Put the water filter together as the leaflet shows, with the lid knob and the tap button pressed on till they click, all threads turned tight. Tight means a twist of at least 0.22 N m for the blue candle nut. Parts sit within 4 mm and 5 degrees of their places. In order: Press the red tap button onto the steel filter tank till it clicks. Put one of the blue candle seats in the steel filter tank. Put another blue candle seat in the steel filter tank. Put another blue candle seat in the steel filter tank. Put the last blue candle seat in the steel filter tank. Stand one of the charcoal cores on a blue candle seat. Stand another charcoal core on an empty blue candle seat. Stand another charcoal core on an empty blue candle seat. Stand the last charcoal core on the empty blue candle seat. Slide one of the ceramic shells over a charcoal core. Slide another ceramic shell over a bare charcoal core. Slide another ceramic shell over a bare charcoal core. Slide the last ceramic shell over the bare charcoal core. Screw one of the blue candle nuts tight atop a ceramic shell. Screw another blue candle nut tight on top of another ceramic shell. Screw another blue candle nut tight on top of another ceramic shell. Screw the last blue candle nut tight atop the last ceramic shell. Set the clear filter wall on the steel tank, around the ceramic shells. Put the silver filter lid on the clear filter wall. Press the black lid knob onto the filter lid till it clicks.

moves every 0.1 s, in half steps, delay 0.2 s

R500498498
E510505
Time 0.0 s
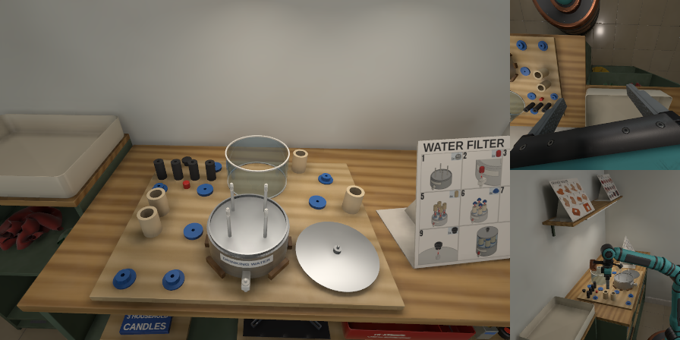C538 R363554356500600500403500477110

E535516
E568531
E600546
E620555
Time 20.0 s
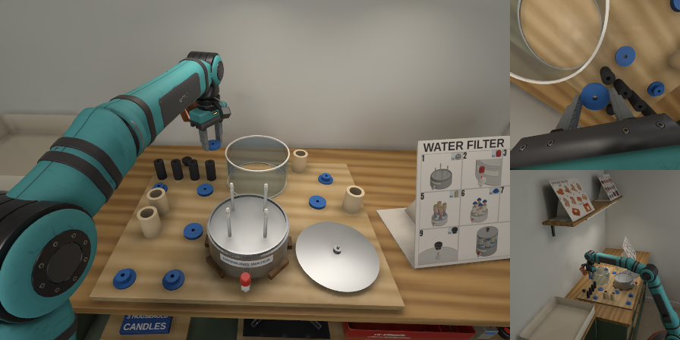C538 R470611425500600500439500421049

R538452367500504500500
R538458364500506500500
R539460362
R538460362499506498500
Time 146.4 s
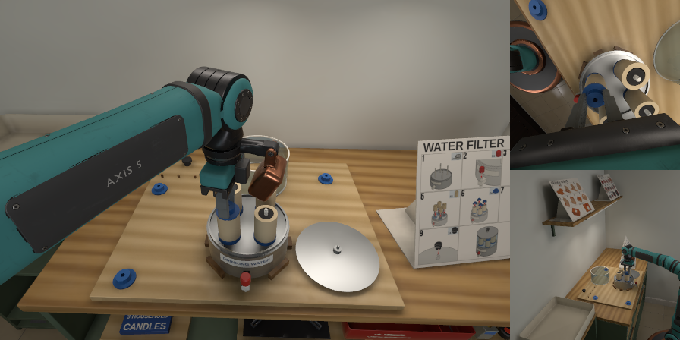C538 R488601346499600500534500594029

R501498499500658500500
R501498498500656500500
R502498496500648500500
R501498496500610500500
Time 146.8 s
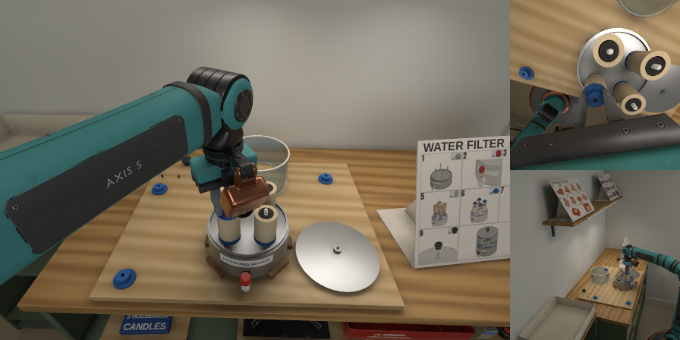C538 R488602346500600501596500528029

hold
R499496496500530500500
hold
hold
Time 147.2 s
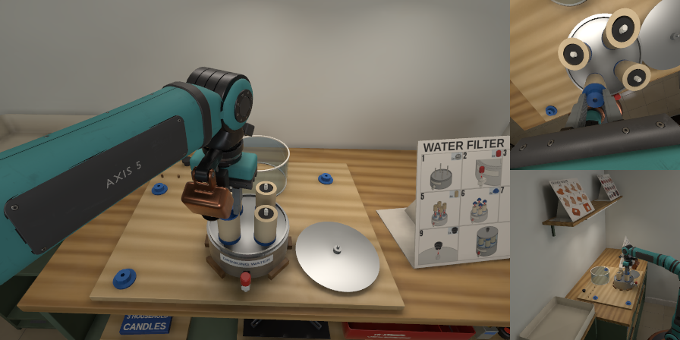C538 R488602346500600501596500473029

hold
hold
R499496496500500500510
R499496496500500500507
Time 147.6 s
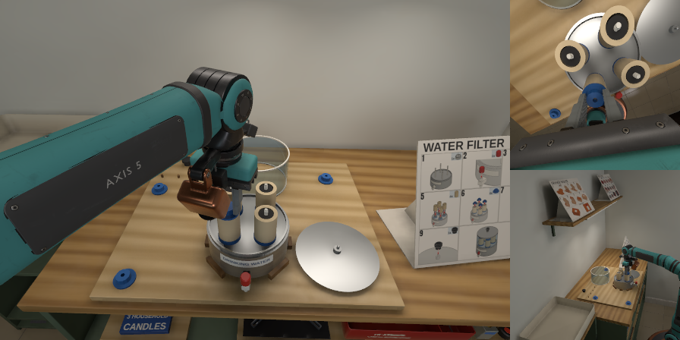C538 R488602346500600501595500470029

hold
R499498498
R499498498500492500500
R499498498500454500500
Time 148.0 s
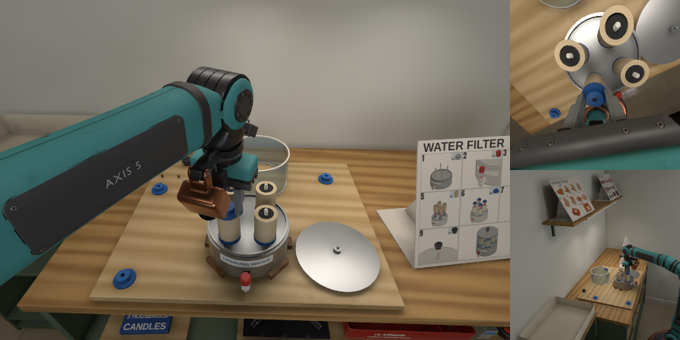C538 R488601346500600501595500470036

R497498499500408500500
R498498499500374500500
R498498498500356500500
R498498498500348498500
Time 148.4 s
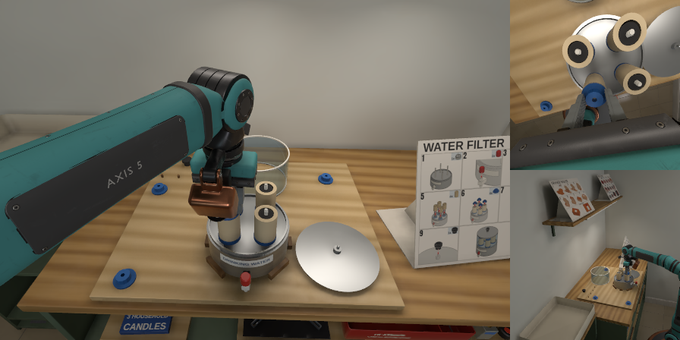C538 R488601346500600500600500497036

R499498498501346498500
R499496497501346498500
R498496496500346500500
R497496497500346500500
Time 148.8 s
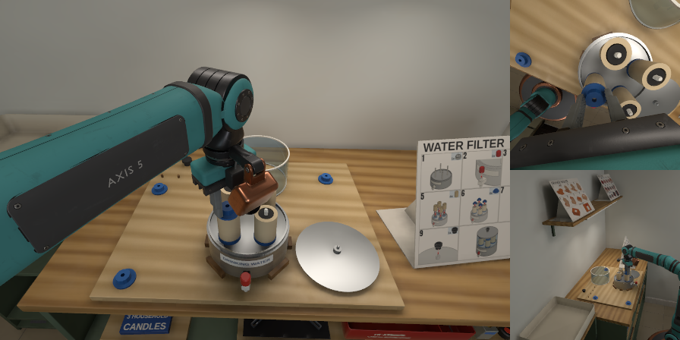C538 R488602346500600500563500577036

R498498496500344500500
R499498498500344500500
R500498498500344500500
R498498498500346500500
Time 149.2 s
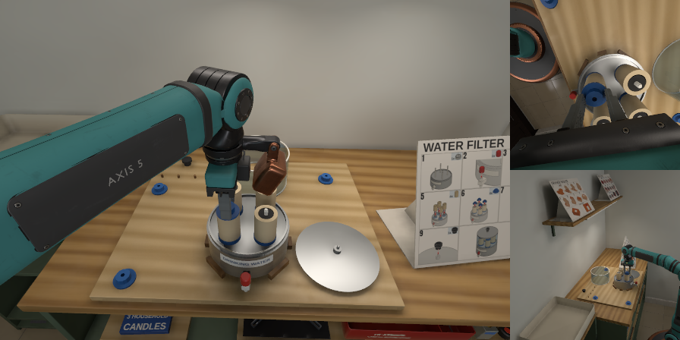C538 R488601346500600499485500599036

R499498497502346501500
R498498496502346501500
R499496496501346501500
R498496497500346500500
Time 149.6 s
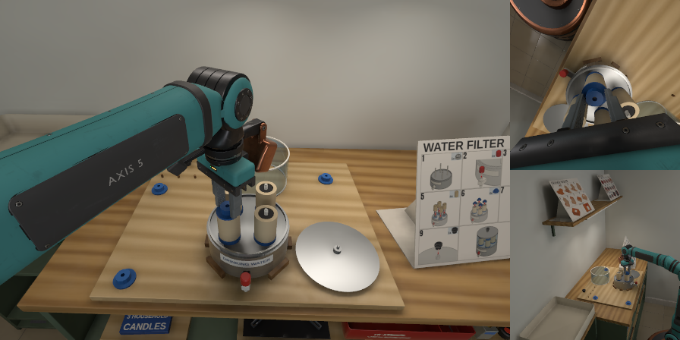C538 R488602346500600499416500555036

R499496498500344500500
R500498498500344500500
R500498498500344500500
R499498498500346500500
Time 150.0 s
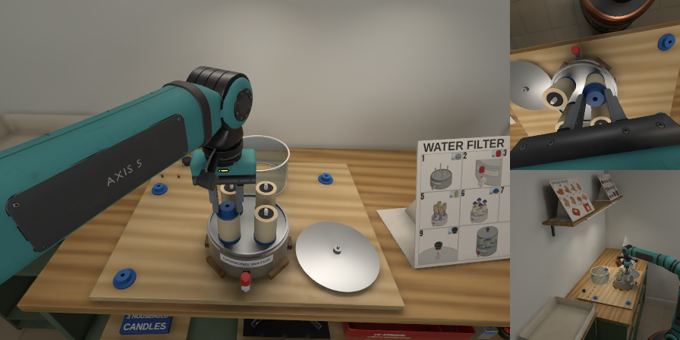C538 R488601346500600499403500475036

R499498497500346500500
R498498499500346500500
R499498498500352500500
R499496498500392500500
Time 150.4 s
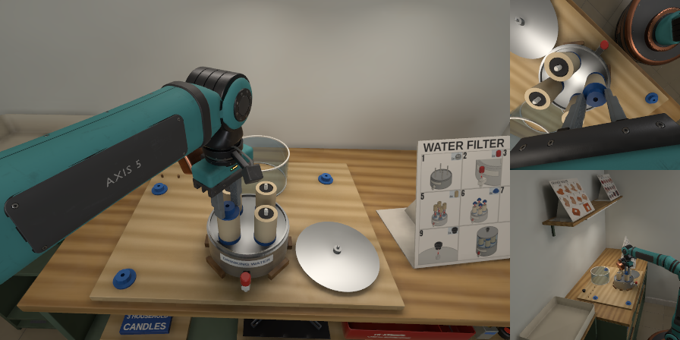C538 R488602346501600500454500411036

R497496497500436500500
hold
R498498498500490500486
hold
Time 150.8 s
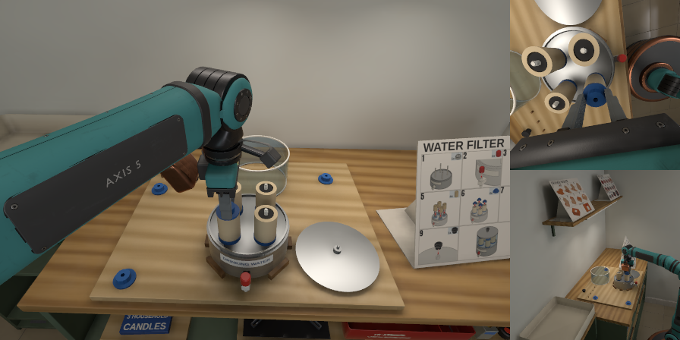C538 R488601346501600500499500400036

R500498498500500500500
hold
R500498498500508500500
R500498498500548500490
R500498498500592500500
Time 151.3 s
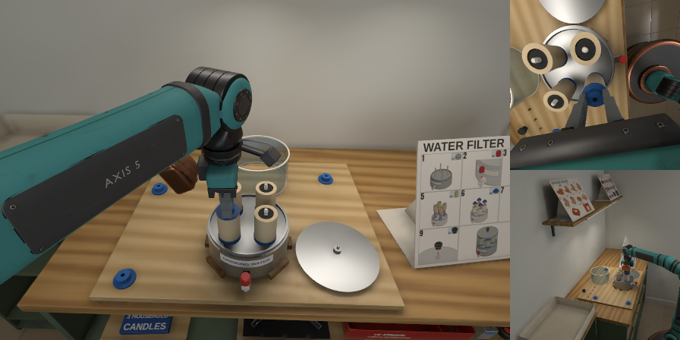C538 R488601346500600500500500400028

R500498498500628500500
R500498498500646500500
R499498498500654500500
R499498498500656500500
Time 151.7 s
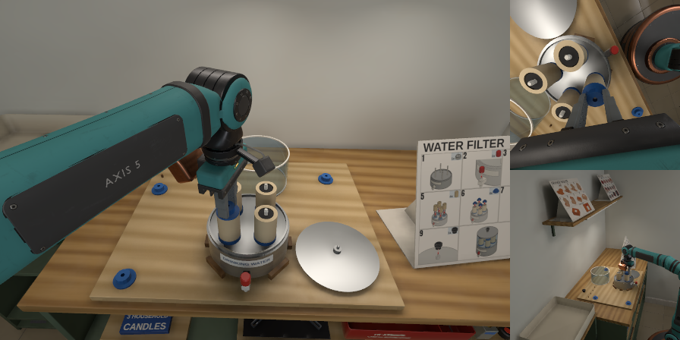C538 R488601346500600500447500415028

R499498499500656500500
R500498500500656500500
R500498500500658500500
R500498500502658500500
